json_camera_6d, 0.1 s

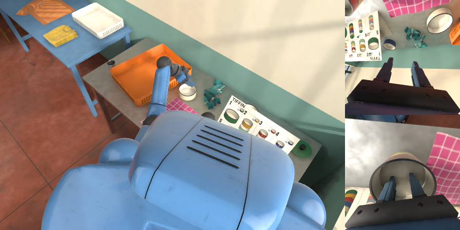R 175 151 1336, 1 58 82, -88 -39 28, 37. L 101 -191 1303, 64 27 72, -31 -78 55, 49. Base. Camera 1298, -1 -58 -81
{"right": {"position": [0.175, 0.151, 1.336], "rotation": [-0.480, 0.717, -0.506, -0.877, -0.388, 0.282], "gripper": 0.037}, "left": {"position": [0.101, -0.191, 1.303], "rotation": [-0.709, 0.573, 0.412, -0.306, -0.775, 0.553], "gripper": 0.049}, "base": [0.000, 0.000, 0.000]}

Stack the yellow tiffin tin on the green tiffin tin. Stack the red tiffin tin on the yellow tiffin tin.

{"right": {"position": [0.176, 0.155, 1.340], "rotation": [-0.480, 0.714, -0.510, -0.877, -0.386, 0.286], "gripper": 0.036}, "left": {"position": [0.101, -0.192, 1.306], "rotation": [-0.709, 0.574, 0.410, -0.306, -0.774, 0.554], "gripper": 0.049}, "base": [0.000, 0.000, 0.000]}
